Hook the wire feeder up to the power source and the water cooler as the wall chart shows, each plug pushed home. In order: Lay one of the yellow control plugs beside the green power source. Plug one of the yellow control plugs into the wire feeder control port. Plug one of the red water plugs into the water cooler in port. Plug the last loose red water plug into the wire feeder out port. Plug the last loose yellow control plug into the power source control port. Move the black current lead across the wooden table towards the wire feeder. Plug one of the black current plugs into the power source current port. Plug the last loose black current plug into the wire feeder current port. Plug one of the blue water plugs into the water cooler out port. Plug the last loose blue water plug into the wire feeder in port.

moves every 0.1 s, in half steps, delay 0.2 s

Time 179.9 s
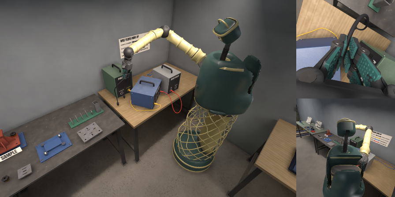C540 R449679535481598500421485560008e538603626

R562566428497508499500e483506463
R559572431497506499500e482508460
R557574432497506499500e481510456
R556576434497506499500e479514452
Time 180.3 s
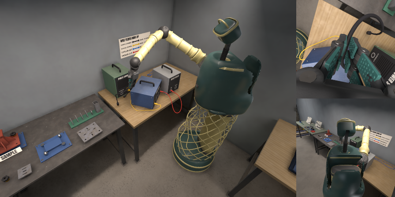C540 R463693518482598500425486564008e535603618

R554580437500506500500e477518446
R551584440500506500500e477522445
R546588444498506501500e476526443
R545594446e475532441
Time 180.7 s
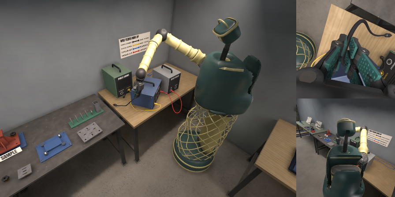C540 R475711504482598500428487568008e530606607

R542594450500504500500e475538439
R539596455500504500500e477542438
R536600458500504500500e478544438
R533602461500504500500e478552442
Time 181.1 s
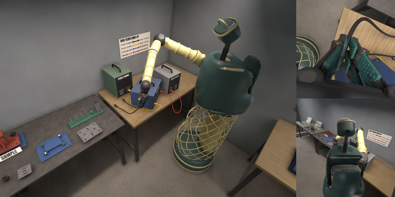C540 R485732492483598501430487570008e525613593

R529606467500504500500e479558444
R522606473e482560447
R518604479500502500500e485562450
R513590483e488558458
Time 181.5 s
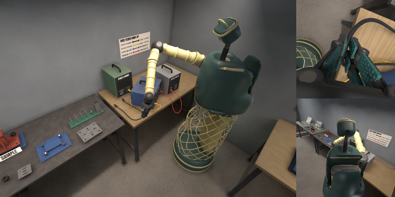C540 R491756484483598502432487572008e520624579

R512574485500502500500e491548467
R509554490e494536477
R506536494498502501500e497526484
R503516497e499510496
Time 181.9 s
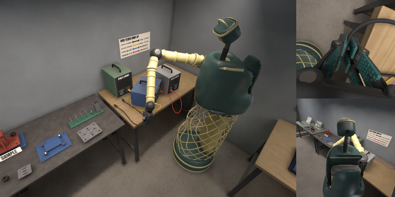C540 R495775481483599503433487573009e517637570

R502504499500500500500e499504498
Re499504503
hold
hold
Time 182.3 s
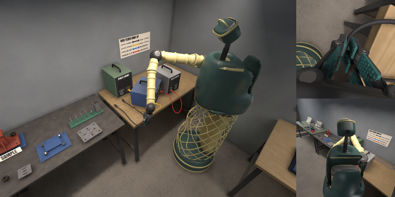C540 R495778480482598502434487574009e517640567

R509502507
R515504514
R514504516
R512502515500500500517
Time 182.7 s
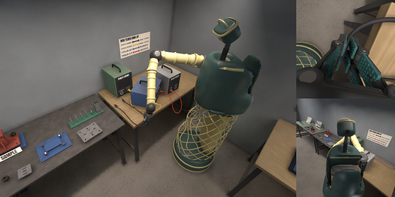C540 R496778481482598502434486574009e516640568

R507502508
hold
hold
R500494500
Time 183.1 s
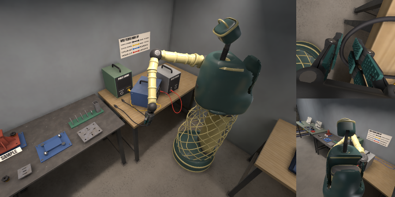C540 R498779483482598502434486574026e517639569

R502468499
R503436501494504502500e508454529
R489408506479516512500e513434561
R469396515463528521500e517430587
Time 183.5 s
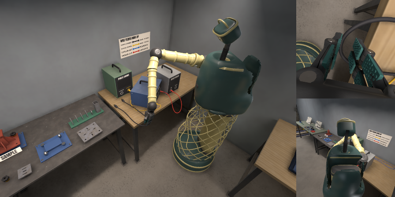C540 R498776483482598502434486574026e517636570

R444414540459538523500e514458614
R425446564460546518507e509496630
R414472582468554507500e508518620
R413488591478560497512e508526597
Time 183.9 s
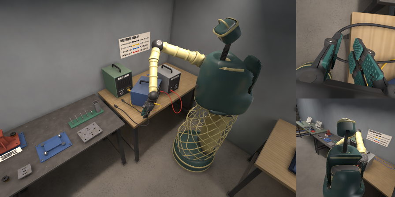C540 R489754490466592483455500589026e520624588

R413496591481562494500e508526580
R412498589481564494509e508532573
R409496591483566493500
R407496587483566493507
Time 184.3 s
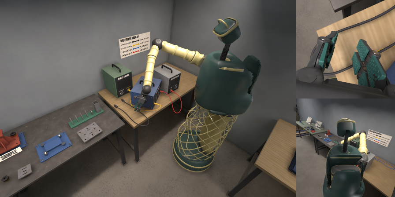C540 R470751509459590484499518598046e522628610

R407496579485562494500
R408494572492558494500e499524515
R423496565498550488500e493524498
R439504561504544482500e490520482
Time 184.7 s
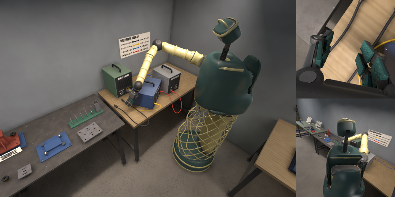C540 R449750528458591493547528584058e524634621

R449508560511538477500e486524471
R457512559512534475500e485530469
R464520561511528475500e487534475
R470526567509522478500e490536484
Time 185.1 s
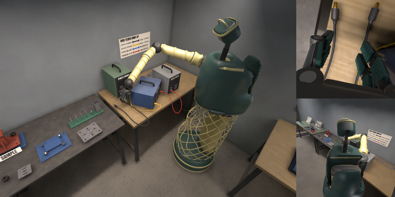C540 R437751541470595507572518567058e522639619

R480532566506512485500e497532503
R489534561500504494500e501530523
R492536549499502496500
R487534536
